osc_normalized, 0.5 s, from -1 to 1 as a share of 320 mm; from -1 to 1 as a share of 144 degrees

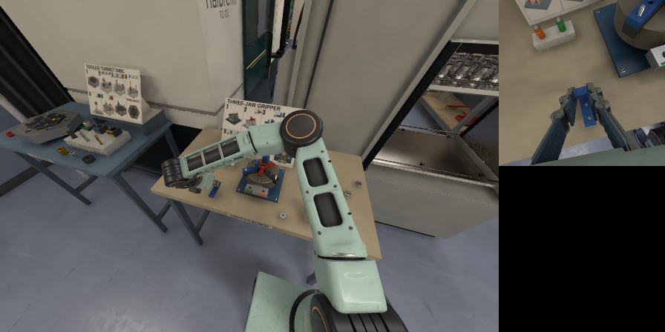R 384 441 68, 55 -3 -83, -5 -100 0, 21. Base. Head 17 47. Camera -3 160 659, 66 20 -73, 30 -95 0

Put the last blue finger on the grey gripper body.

[-0.008, -0.272, 0.270, -0.002, 0.004, 0.173, 0.99, 0.000, 0.000, 0.000, 0.000, 0.000]
